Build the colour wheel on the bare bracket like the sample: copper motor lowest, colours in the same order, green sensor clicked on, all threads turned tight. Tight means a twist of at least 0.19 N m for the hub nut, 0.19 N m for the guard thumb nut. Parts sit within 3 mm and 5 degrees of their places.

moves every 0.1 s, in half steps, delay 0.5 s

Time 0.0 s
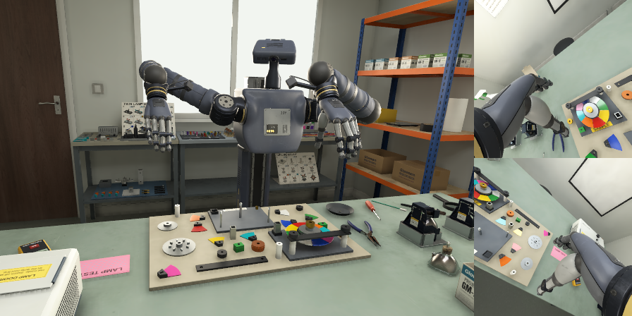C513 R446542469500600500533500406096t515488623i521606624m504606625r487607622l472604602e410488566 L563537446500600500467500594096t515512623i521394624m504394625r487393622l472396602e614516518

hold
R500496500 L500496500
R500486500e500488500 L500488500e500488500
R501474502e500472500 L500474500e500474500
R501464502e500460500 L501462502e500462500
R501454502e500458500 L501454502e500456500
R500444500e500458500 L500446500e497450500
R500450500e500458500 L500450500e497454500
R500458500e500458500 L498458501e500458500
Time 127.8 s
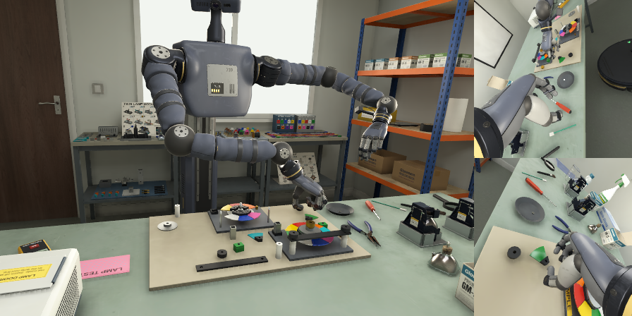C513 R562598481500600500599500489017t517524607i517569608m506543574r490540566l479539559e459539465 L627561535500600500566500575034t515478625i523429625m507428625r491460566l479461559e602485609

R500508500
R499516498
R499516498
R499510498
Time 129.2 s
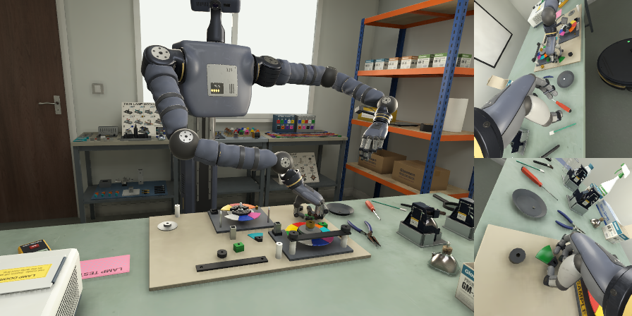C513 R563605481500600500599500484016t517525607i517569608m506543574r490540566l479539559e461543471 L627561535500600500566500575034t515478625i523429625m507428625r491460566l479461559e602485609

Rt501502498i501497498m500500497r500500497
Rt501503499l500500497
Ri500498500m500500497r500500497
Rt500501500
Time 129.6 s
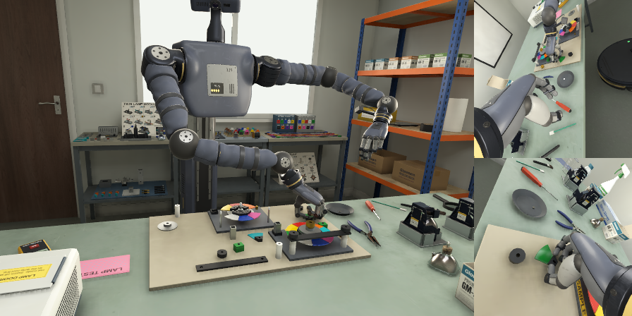C513 R563605481500600500599500484011t517528607i518564609m506543574r490540566l479539559e461543471 L627561535500600500566500575034t515478625i523429625m507428625r491460566l479461559e602485609

R500498500r500501498l501501499
hold
hold
hold
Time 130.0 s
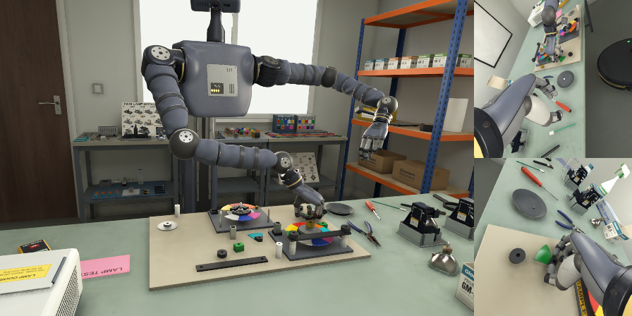C513 R563605481500600500599500484010t518528606i518564607m506543571r490540563l478539557e461543471 L627561535500600500566500575034t515478625i523429625m507428625r491460566l479461559e602485609

hold
R501500502500498500500i500499500
Rt500499500i500501500
Rt500497500i500502500
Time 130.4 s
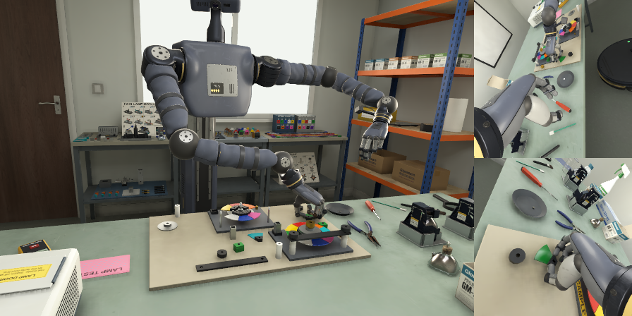C513 R563605481500600500599500484010t518528606i518564608m506543569r490541561l479540555e461543471 L627561535500600500566500575034t515478625i523429625m507428625r491460566l479461559e602485609

Rt500496501i500504500
Rt499495500i499505500
Rt499497500i499505500m500500502r500500502l500500502
Rm500500504l500499503
hold
Rm500500503r499500502l500499502
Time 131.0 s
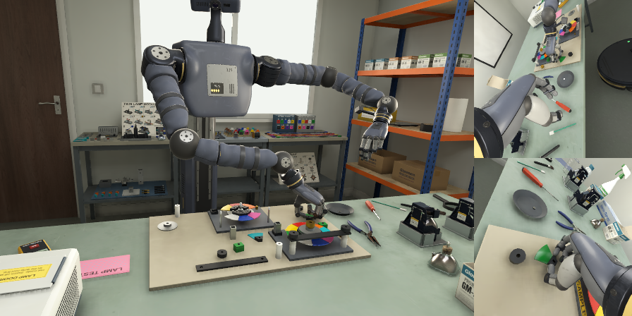C513 R563605481500600500599500485013t518527606i518565608m506543569r490541561l479540555e461542471 L627561535500600500566500575034t515478625i523429625m507428625r491460566l479461559e602485609

hold
Rr500500502l500500501
hold
R500498500r500499501
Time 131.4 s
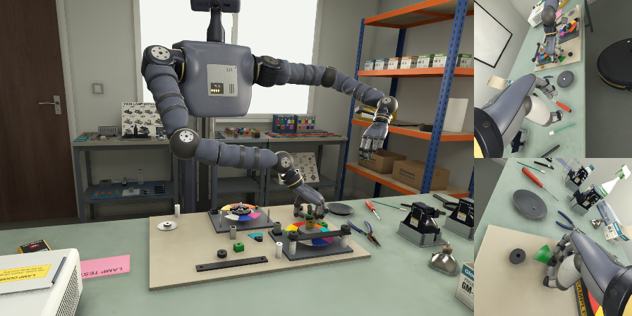C513 R563605481500600500599500485019t517523606i517571608m506543571r490541563l479540557e461542471 L627561535500600500566500575034t515478625i523429625m507428625r491460566l479461559e602485609

R500490500500494500500r500499501
R500482500500486500500t500501500i500499499
R500484503500480500500t500503500i500497499m500500499r500500499l500500499
R501492504500478500500t500501500i500499500m500501500r500500501l501500500
R502498503500486500500t500502499i500498499m500500499r500500499l500500499
Rt500499500i500501500m500500501r500500501l500500501
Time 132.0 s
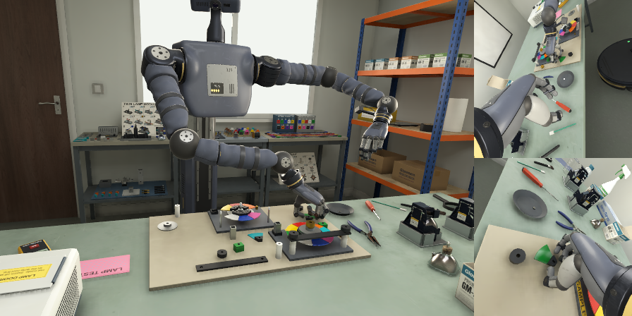C513 R563605481500600500599500485019t517523606i517571608m506543574r490541565l479539559e461542471 L627561535500600500566500575034t515478625i523429625m507428625r491460566l479461559e602485609

Rm500500501
Ri500501501
hold
R497508500500502500500
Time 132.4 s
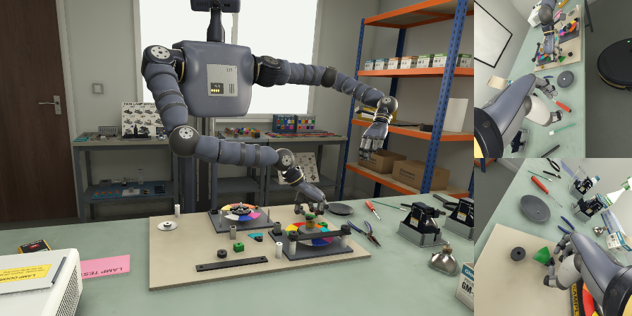C513 R563602481500600499600500499017t517525606i517569608m506543573r490540566l479539559e462539468 L627561535500600500566500575034t515478625i523429625m507428625r491460566l479461559e602485609

R498516501500506500500
R500516500
R502508499
R500504500
hold
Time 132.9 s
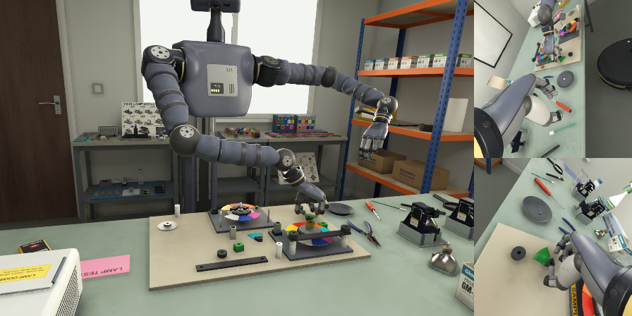C513 R564602482500600499600500500018t517524606i517570608m506544574r490540566l478539560e462539468 L627561535500600500566500575034t515478625i523429625m507428625r491460566l479461559e602485609

hold
hold
Rt501505500i501495500
hold
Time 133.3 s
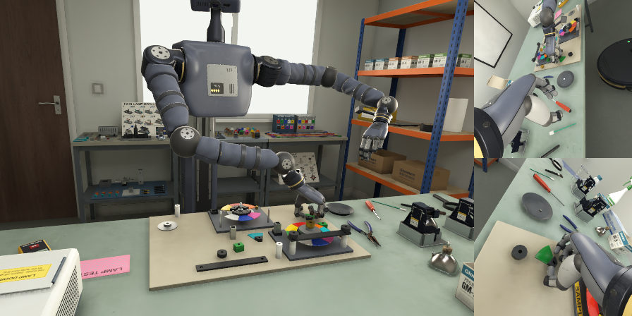C513 R564605482500600499600500497018t517524606i517570608m506544574r490540566l478539560e462540469 L627561535500600500566500575034t515478625i523429625m507428625r491460566l479461559e602485609

R499498498i500495500
Ri500495500
Rt500498499i500499499
Rt499499499i500498498m500500498r500500498l501500498
Rt500501499i501497499m500500497r500500497
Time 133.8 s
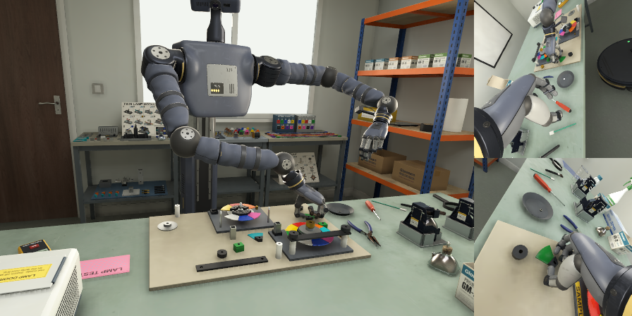C513 R564605482500600499600500497013t517527607i518566608m506544574r490540566l478539560e462541470 L627561535500600500566500575034t515478625i523429625m507428625r491460566l479461559e602485609

Rm500500497l501500497
Rm500500497r500500497
Rt500502500i500497499m500500497l500500498
Rr500501498
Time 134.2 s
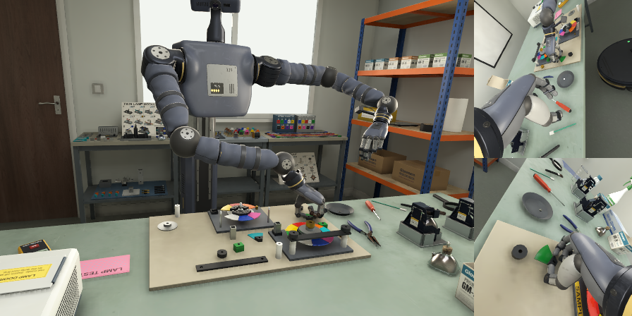C513 R564605481500600499600500497012t517526606i518564608m506544574r490540566l478539560e462540469 L627561535500600500566500575034t515478625i523429625m507428625r491460566l479461559e602485609

hold
hold
hold
R501500502i500498499
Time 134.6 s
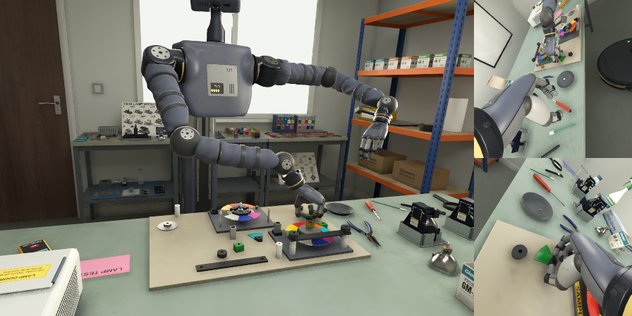C513 R564605481500600499600500497011t518528606i518563608m506544571r490540563l479539557e462540469 L627561535500600500566500575034t515478625i523429625m507428625r491460566l479461559e602485609

Rt500500499i500499500
Rt500499500i500501500
Rt500497500i500502500
Rt500496500i500503499
Rt499495500i499504500
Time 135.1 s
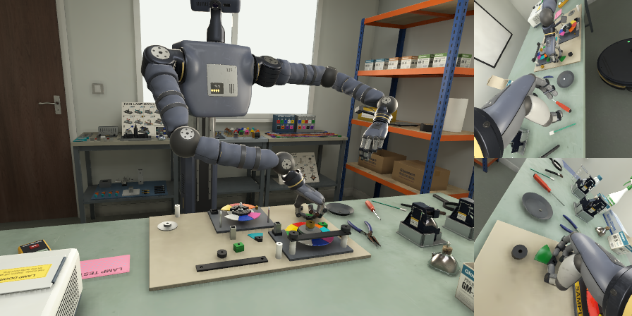C513 R564605481500600499600500497010t518528607i518563608m506544569r490541561l479539556e462540469 L627561535500600500566500575034t515478625i523429625m507428625r491460566l479461559e602485609

Ri499506500m500500502r500500502l500500502
Rm500500504
Rm500500504r500499503
Rm500500503r500500502l500500502
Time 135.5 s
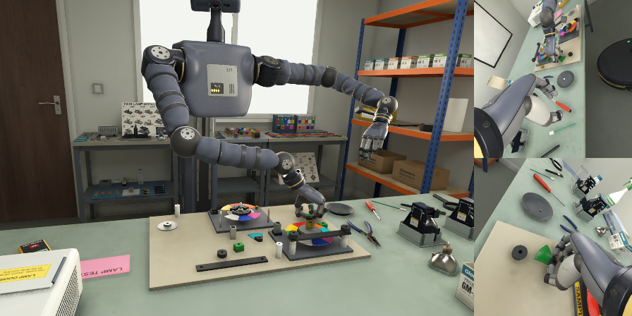C513 R564605482500600499600500497012t518527607i518565608m506544569r490541561l479539556e462540469 L627561535500600500566500575034t515478625i523429625m507428625r491460566l479461559e602485609

Rt500501500m500500502r500500502
hold
Rr500500501
hold
